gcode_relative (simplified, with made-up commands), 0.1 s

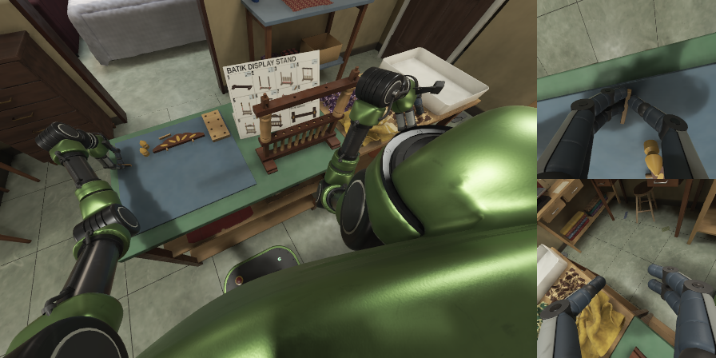R 273 -617 280, -46 -60 -65, -62 75 -25, 58, tips 0 -38 145, 12 37 147, -12 37 147. L 756 364 26, -6 2 -100, 94 -32 -6, 1, tips 0 10 145, 12 -7 147, -12 -9 146. Base. Head -26 61. Camera 93 -29 673, 43 -21 -88, -43 -90 0

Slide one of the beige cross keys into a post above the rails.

T1 G91 G1 X0.0 Y0.0 Z0.0 A0.0 B0.0 C0.0 S59.0
T2 G91 G1 X0.2 Y0.1 Z6.9 A0.0 B0.0 C0.0 S0.0
